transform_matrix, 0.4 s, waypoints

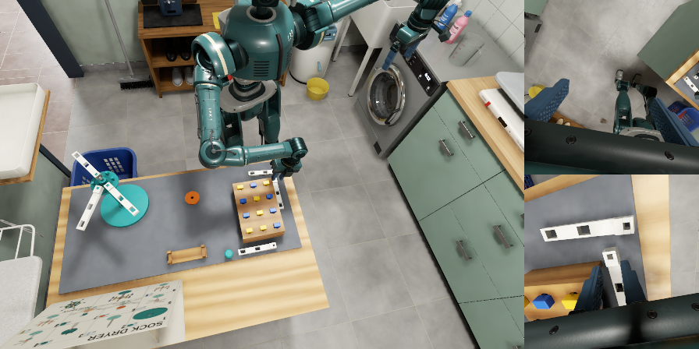R 398 -149 60, -9 -21 -97, 41 88 -23, 25. L 414 301 463, 0 0 -100, 0 -100 0, 110. Base. Camera 760 -591 1070, -35 34 -87, 59 80 7
right matrix: -0.906 0.413 -0.094 0.398 0.423 0.882 -0.207 -0.149 -0.003 -0.227 -0.974 0.060; gripper: 0.025
left matrix: 1.000 0.000 0.000 0.414 0.000 -1.000 0.000 0.301 0.000 0.000 -1.000 0.463; gripper: 0.110
base: 0.000 0.000 0.000

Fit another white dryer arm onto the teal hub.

right matrix: -0.906 0.412 -0.092 0.396 0.423 0.883 -0.206 -0.154 -0.003 -0.226 -0.974 0.028
